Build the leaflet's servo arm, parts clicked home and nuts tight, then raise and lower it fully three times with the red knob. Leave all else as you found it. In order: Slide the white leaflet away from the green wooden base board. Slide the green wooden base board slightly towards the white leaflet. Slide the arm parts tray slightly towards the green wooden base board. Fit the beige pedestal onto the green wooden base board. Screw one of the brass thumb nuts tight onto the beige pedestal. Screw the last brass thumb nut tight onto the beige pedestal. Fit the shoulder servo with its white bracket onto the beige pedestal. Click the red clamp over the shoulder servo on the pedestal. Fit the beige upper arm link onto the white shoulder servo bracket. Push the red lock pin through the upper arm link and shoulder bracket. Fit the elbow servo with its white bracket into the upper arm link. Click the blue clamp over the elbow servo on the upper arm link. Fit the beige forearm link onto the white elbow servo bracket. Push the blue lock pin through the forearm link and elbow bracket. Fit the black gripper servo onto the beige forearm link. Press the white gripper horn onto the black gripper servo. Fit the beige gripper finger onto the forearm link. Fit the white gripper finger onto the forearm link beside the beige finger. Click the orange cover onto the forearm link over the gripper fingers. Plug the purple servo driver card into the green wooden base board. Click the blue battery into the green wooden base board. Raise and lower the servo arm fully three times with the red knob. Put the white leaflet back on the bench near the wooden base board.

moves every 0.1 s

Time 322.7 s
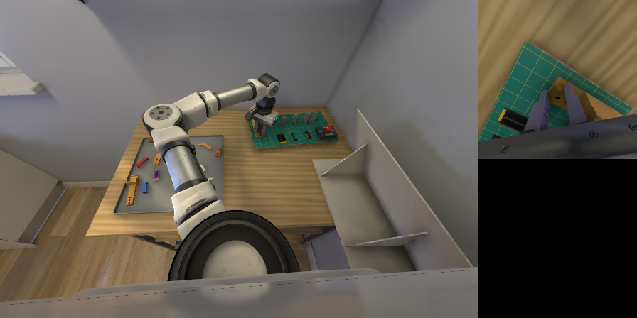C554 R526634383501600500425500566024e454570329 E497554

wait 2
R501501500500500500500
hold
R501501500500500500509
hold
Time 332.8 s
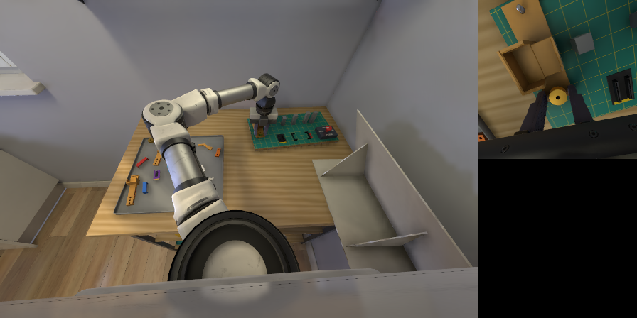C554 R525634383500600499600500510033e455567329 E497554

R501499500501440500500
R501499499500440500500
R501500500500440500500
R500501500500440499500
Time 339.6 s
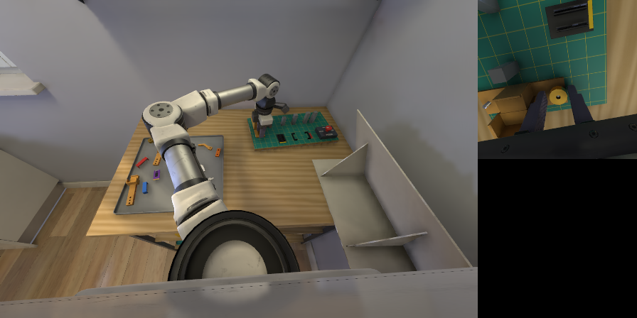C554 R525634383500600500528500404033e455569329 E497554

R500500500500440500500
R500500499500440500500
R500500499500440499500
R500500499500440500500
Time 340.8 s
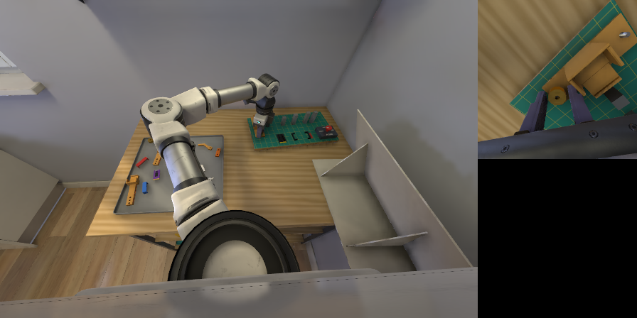C554 R526634383501600500531500595033e455566329 E497554

R500500500500453500500
R501500500500475500500
hold
hold
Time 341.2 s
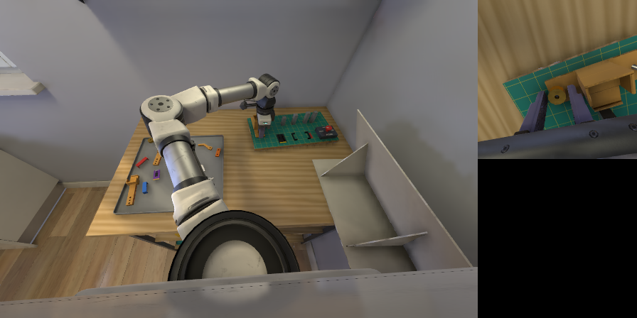C554 R526634383501600500499500600033e455564329 E497554

hold
R500500500500500500467
hold
hold
hold
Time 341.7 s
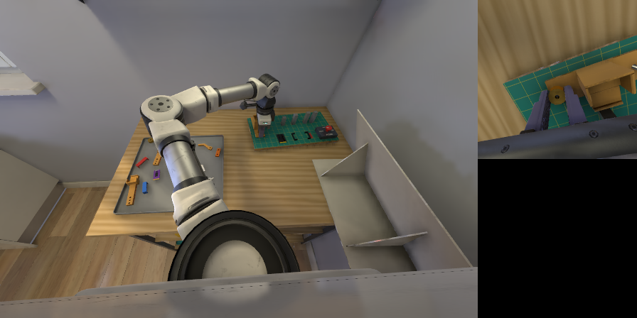C554 R526634383501600500499500600023e455564329 E497554

hold
hold
R500500500500513500500
R499500500500535500500
R499500500500553500500
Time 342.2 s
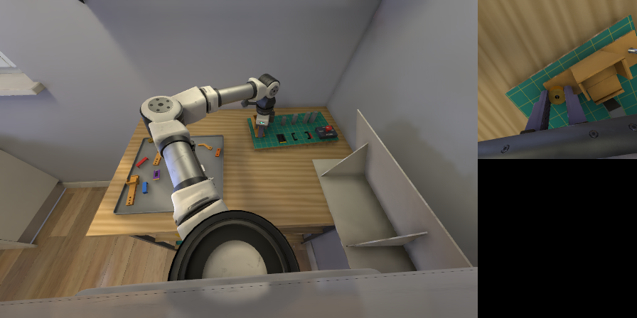C554 R526634383501600500529500596023e455565329 E497554

R499500500500559500500
R499500500500560500500
R499500500500560500500
R499500501500560501500
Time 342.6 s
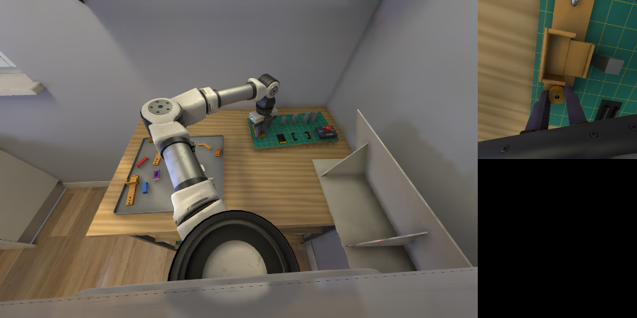C554 R526634383501600499591500542023e455566329 E497554

R499500501500560501500
R499500501500560501500e501505501
R499500501500560501500
R499500502500560501500
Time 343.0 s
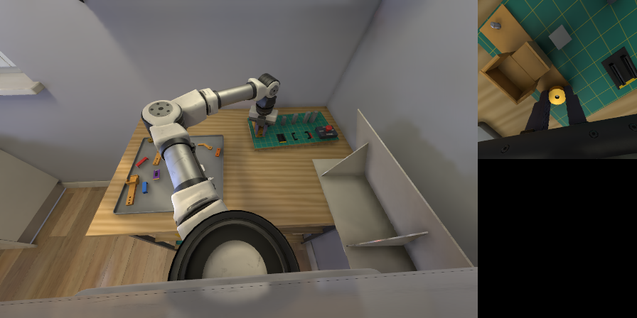C554 R525634383500600499592500460023e455568329 E497554

R499500502500560501500
R500500502500560501500
R500500502500561501500
R500500502501561500500
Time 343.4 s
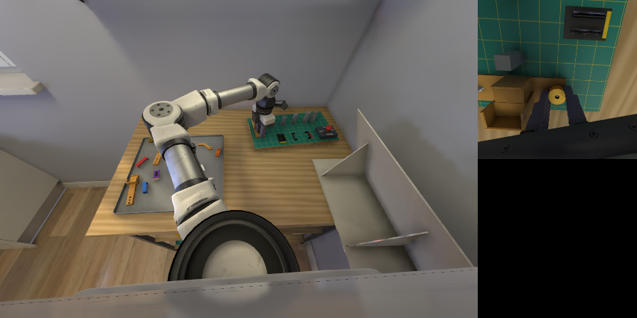C554 R525634383500600500530500405023e455568329 E497554

R500500502501560500500
R501500502500560500500
R501500502500560500500
R501500501501560500500
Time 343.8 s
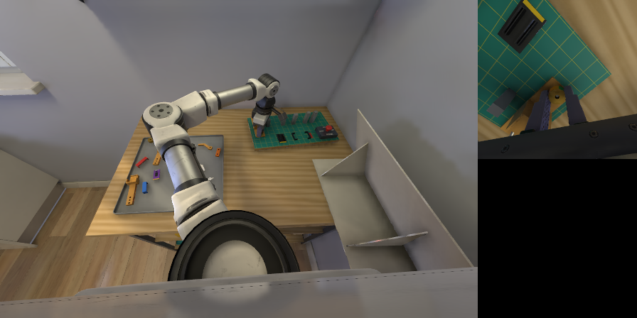C554 R525634383500600500449500414023e454569329 E497554

R501500501501560500500
R501500501500560500500
R501500500500560500500
R501500500501560500500
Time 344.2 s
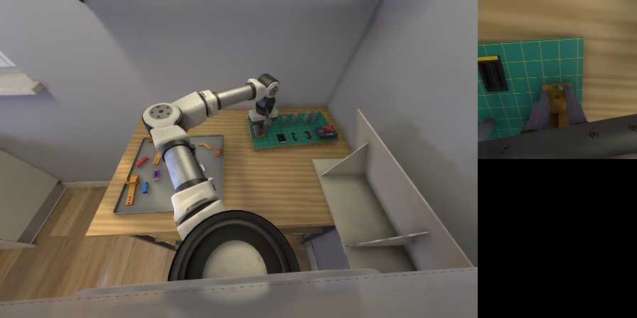C554 R525634383501600500402501481023e454570329 E497554

R501500500500561500500
R501500500500561500500
R501500499500560500500
R501500499500547500500
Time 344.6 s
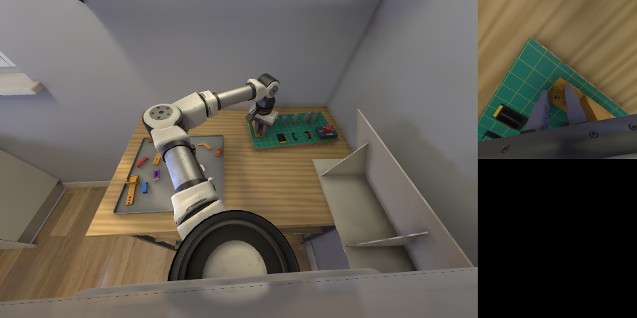C554 R526634383501600500420501560023e454570329 E497554

R500500499500525500500
R500500499500508500500
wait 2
R500500500500499500510
hold
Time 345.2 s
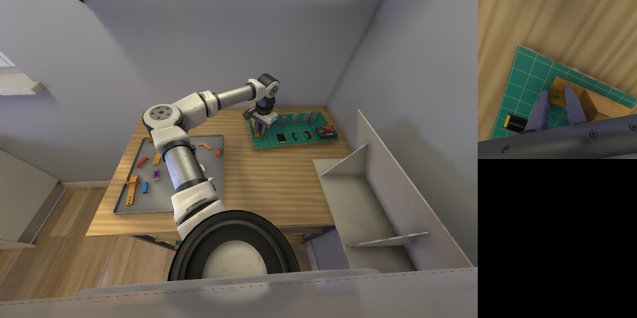C554 R526634383501600500429501570023e454570329 E497554

hold
hold
hold
hold
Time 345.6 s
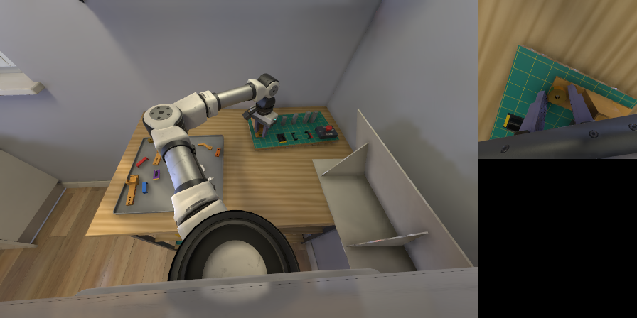C554 R526634383501600500428501570033e454570329 E497554

R500500500500487500500e501503501
R500500500500464500500
R500500500500446500500
R500501500500439500500
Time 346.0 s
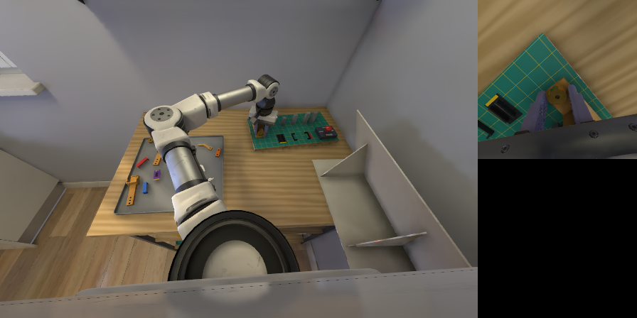C554 R526634383501600500403501523033e454571329 E497554

R500500501500438500500
R500500501501438500500
R500500501501438500500
R499500500500438499500
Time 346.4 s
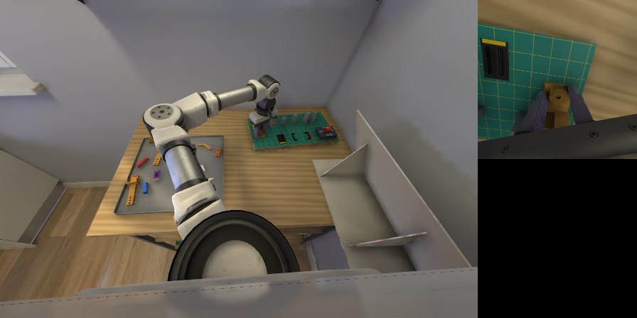C554 R526635384500600501419501441033e454570329 E497554

R499500500500438499500e500501500
R499500500500438500500
R500500500500438500500
R500499500500438499500
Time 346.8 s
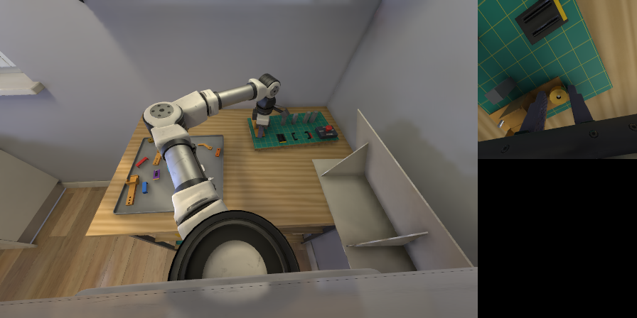C554 R525634384499600501494500400033e455569329 E497554

R499500499500438499500
R499500499500438500500
R500500499500438500500e500500500
R500500500500438500500
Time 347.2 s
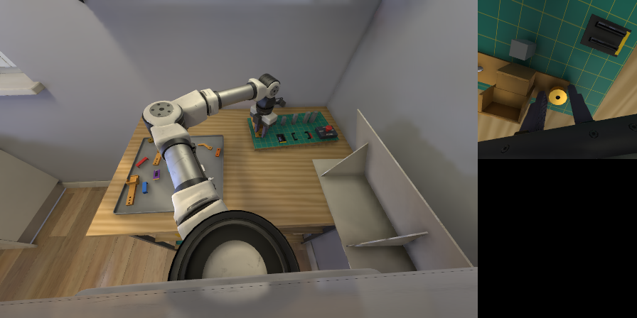C554 R525634383500600500572500431033e455568329 E497554

R500500500500438500500
R500500500500438500500
R500500500501451500500
R500500500501474500500
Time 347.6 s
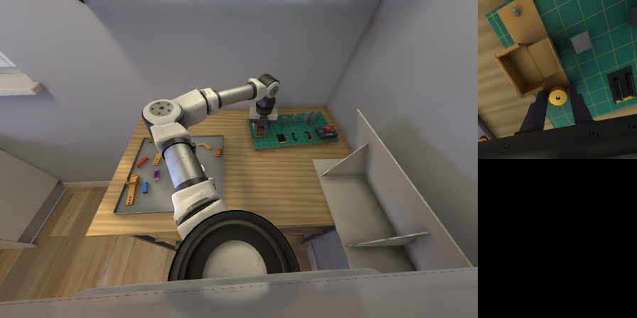C554 R525634383499600500600501499033e455567329 E497554

R500500500500492500500
hold
hold
R500500499500500499467
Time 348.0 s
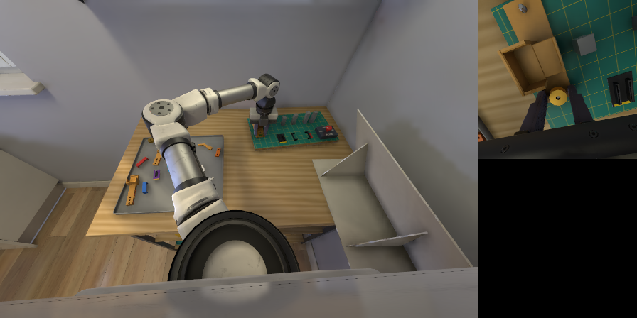C554 R525634383500600499600500502033e455567329 E497554

hold
R500500500500500500500
hold
hold
hold
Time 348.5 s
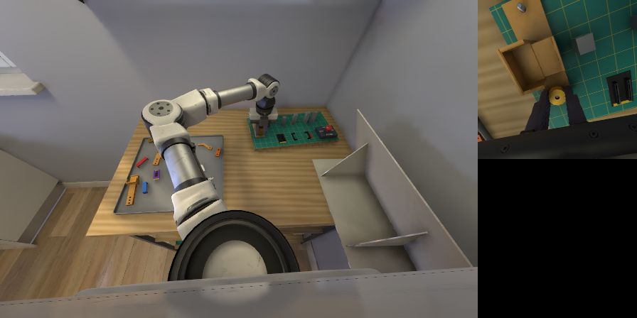C554 R525634383500600499600500502023e455567329 E497554

R499500500500513500500
R499500501500536501500
R499500501500554501500
R499500501500560500500
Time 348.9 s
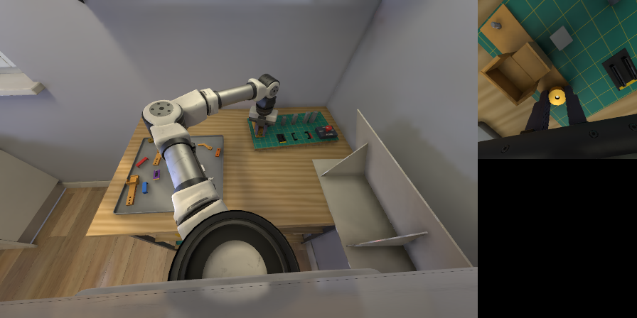C554 R525634383500600499592500461023e455568329 E497554

R499500501500561500500
R499500501501562501500
R500500501501562501500
R500500502500561500500e501505501
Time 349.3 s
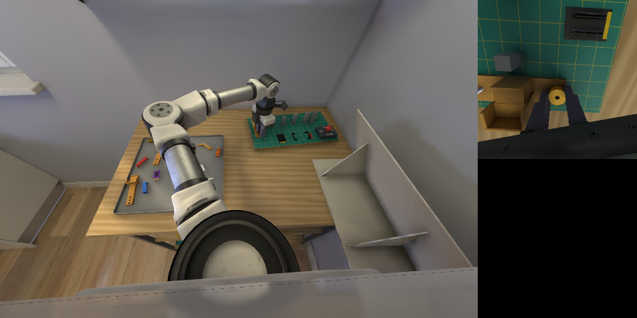C554 R525634383500600500530500405023e455568329 E497554

R500500502500561500500
R500500502501561500500
R500500501501561500500
R500500501501561501500
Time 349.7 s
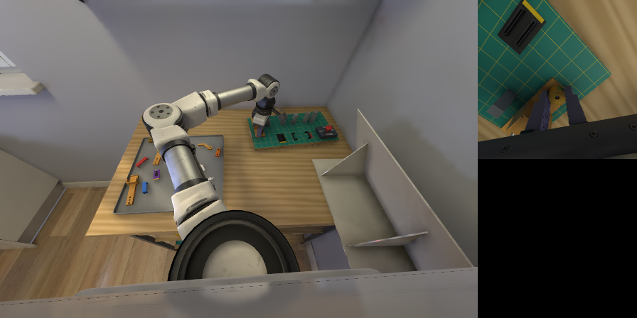C554 R525634383500600500448500414023e454570329 E497554

R501500501501561500500
R501500501500561500500
R501500501500561500500
R501500501501562500500
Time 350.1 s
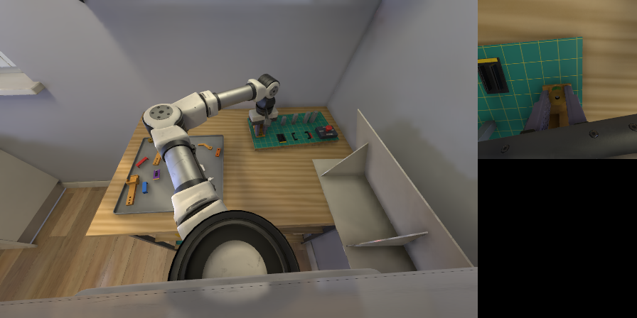C554 R526634383501600500401501483023e454570329 E497554

R501500501501549500500
R501500501500526500500
hold
hold
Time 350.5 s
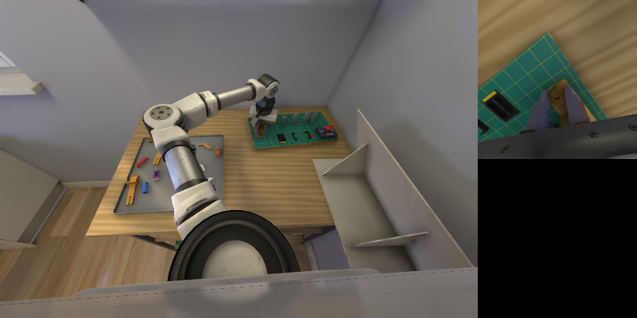C554 R526634383501600500404501526023e454570329 E497554

hold
R501500501501501500513
hold
hold
hold
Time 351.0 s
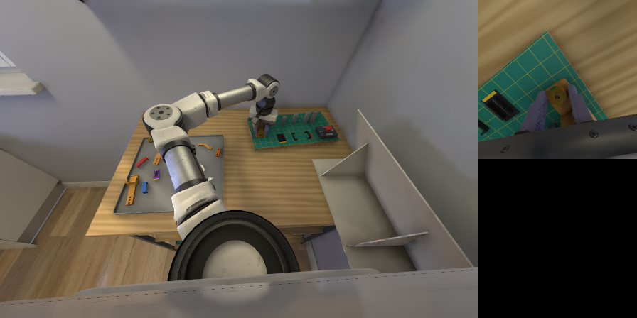C554 R526634383501600500404501527036e454570329 E497554

hold
hold
R500497499
R500490499
R495483500500496500500
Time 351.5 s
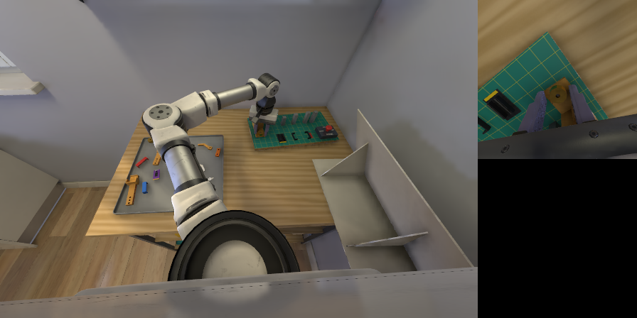C554 R526632383501600501404501527036e454569328 E497554

R486477500500488500500
R471478499499478500500
R457482498499467500500e472492480
R447490497500460499500e467498476
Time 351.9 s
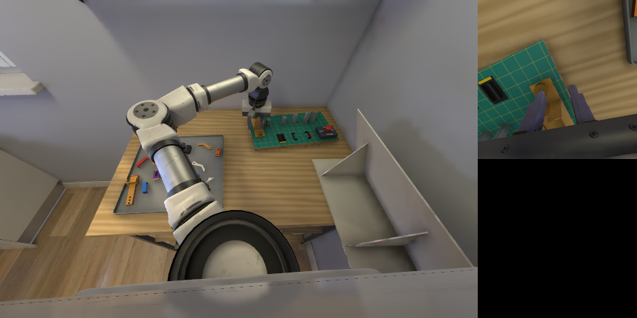C554 R515624383501600500400501499036e447565324 E497554

R445495497500457500500e467497473
R444498497499457500500
R445501497499457500500
R444501498500457500500
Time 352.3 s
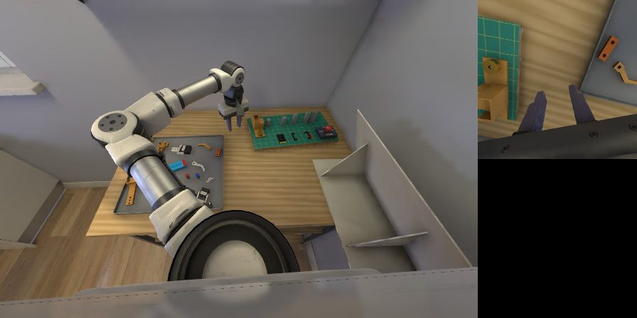C554 R493623382501600500419501442036e435564313 E497554

R444502498500457500500
R444501498500458500500
R445502497499458500500
R445502497499457500500
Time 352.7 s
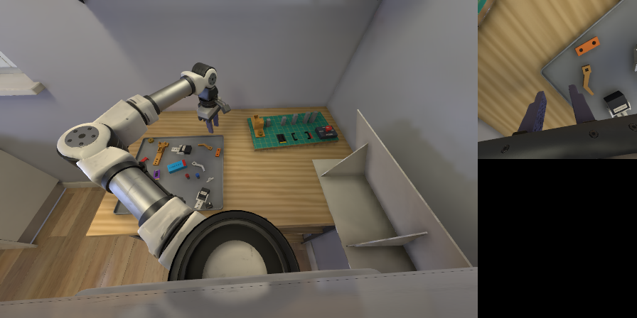C554 R470624381501600500466500406036e426563302 E497554

R445502497500457500500
R444501497500457501500
R444501497500457501500
R445501497500458501500
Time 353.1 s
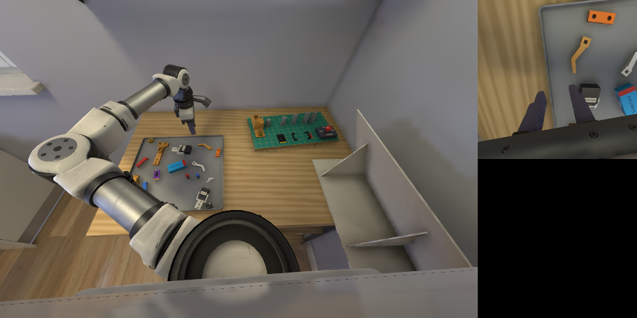C554 R448624380500600500526500404036e421563294 E497554

R445502497500458500500
R445502498500457500500
R445502498500457500500
R445504497500458501500
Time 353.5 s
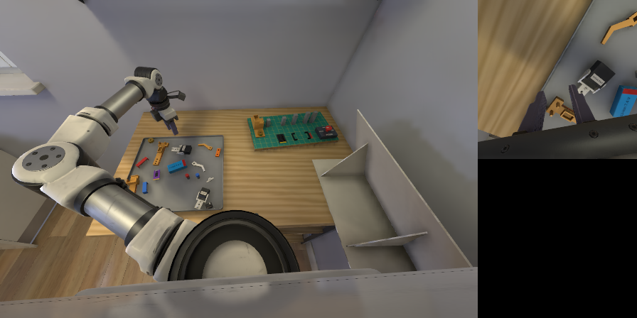C554 R425625379501600499577499436036e419563289 E497554

R445506497500458501500
R448510497500460501500
R454514498500464501500
R464517498500472501500
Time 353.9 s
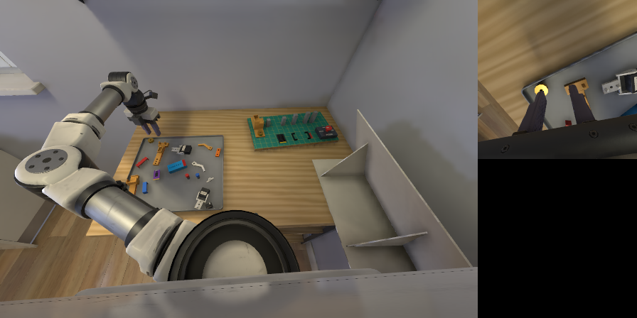C554 R404629377501600499599499487036e418565289 E497554

R477516500501482501500
R488512500501491501500
R496506500
R499502500500499500500
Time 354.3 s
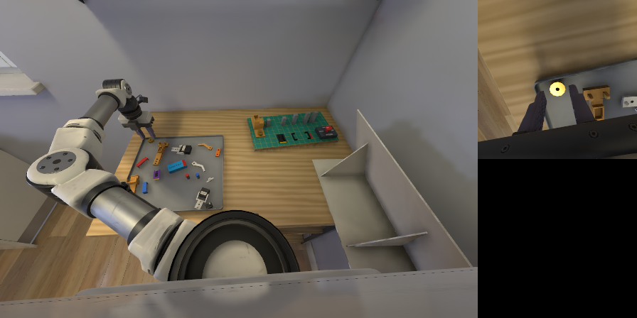C554 R398634377500600500600500504036e419568290 E497554

R500500500
hold
R500503500500503500500
R500508500500507500500
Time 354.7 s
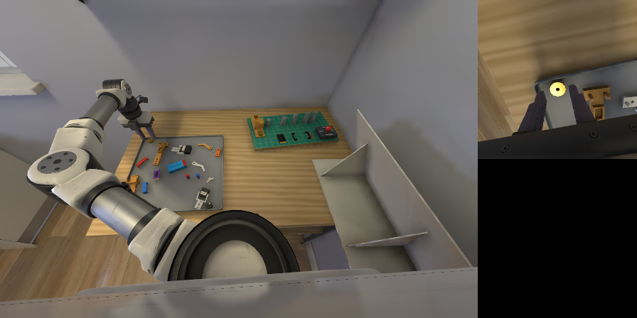C554 R398635377500600499600500503036e419568290 E497554

R500513500500508500500
R501515500500506501500
R501512500
R500507500
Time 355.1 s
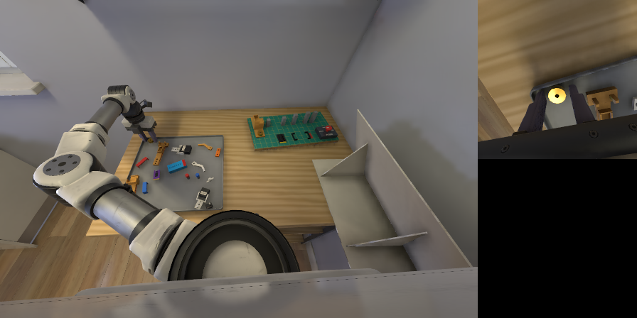C554 R398640377499600499600501495036e419571290 E497554

hold
R500500500
hold
hold
R500500500500500500497
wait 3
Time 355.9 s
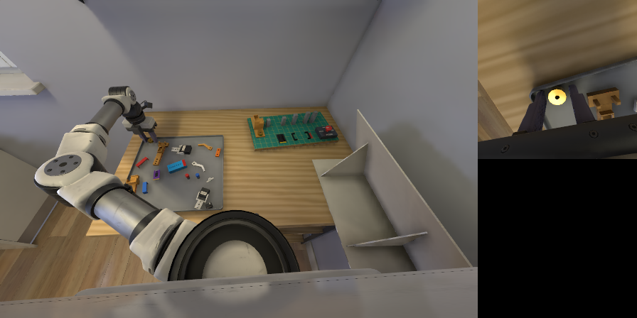C554 R398640377499600500600501495036e419571291 E497554

hold
R500500500500500499497
hold
R500500500500500500497
